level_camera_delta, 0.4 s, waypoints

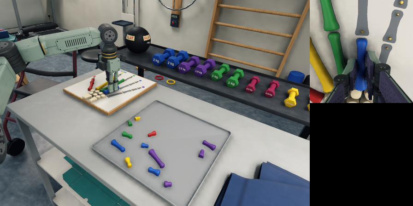R -181 466 821, 0 100 0, 72 0 -70, 13. Base. Camera 511, 3 55 83, 100 -5 0

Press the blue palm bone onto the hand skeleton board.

R500505500500500500487 B500500500
